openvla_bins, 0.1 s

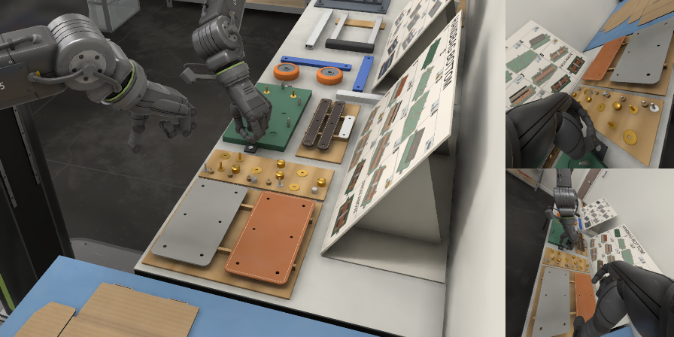R -124 -36 802, 2 79 61, 81 -37 46, 39, tips 12 4 96, 13 75 97, 5 37 62, -8 34 55, -18 33 50. L -9 -55 1095, 1 79 61, -69 -43 58, 0, tips 15 -34 90, 16 -44 91, 5 -36 60, -8 -34 53, -18 -33 48. Base. Camera 663, -2 -79 -61

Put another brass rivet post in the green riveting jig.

128 128 128 128 128 128 123 128 128 128 128 128 128 128 128 128 128 128 128 128 128 128 126 133 129 127 139 135 35 127 131 128 127 125 128 128 128 128 128 128 128 128 128 128 128 128 128
